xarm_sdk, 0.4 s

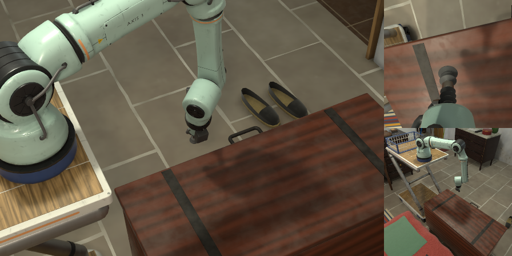R 679 99 653, -3 26 -97, 100 1 -2, 40. Camera 232 -959 1867, 27 65 -71, 90 -42 -4
arm.set_servo_cartesian([679.1, 99.2, 652.6, -178.6, -14.9, 90.1])
arm.set_gripper_position(850)

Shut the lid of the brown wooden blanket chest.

arm.set_servo_cartesian([680.6, 83.8, 706.6, -176.7, -24.9, 89.5])
